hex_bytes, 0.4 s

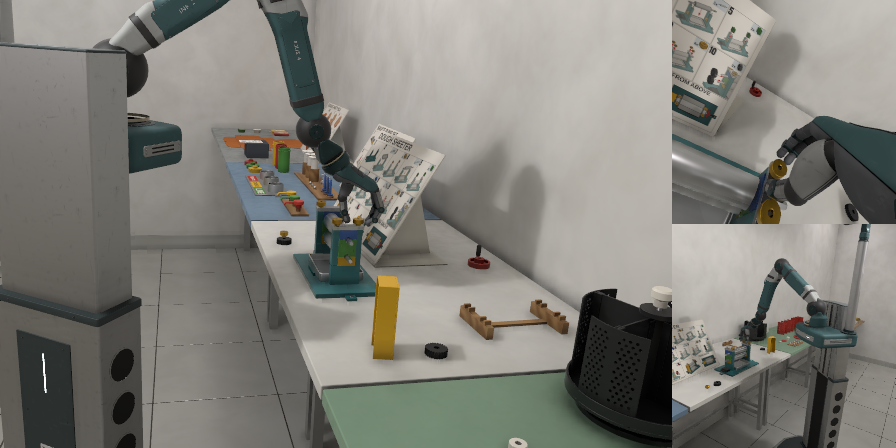R 74 368 1412, -1 99 14, 100 0 4, 34, tips 15 22 124, 21 71 125, 4 71 125. Base. Camera 1389, 2 26 96, 100 -6 0

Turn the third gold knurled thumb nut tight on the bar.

8097FB80982262D59AA5F800800800800800800800800800800800800
